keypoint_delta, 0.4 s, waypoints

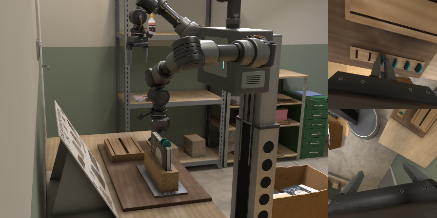R -122 242 1920, 0 100 0, -54 0 -84, 110. L -16 541 1572, 0 100 0, -28 0 96, 12. Base. Camera 578, 0 24 97, 100 -1 0

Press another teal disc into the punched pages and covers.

R500500500 L500497500503500489497500511 B500500500
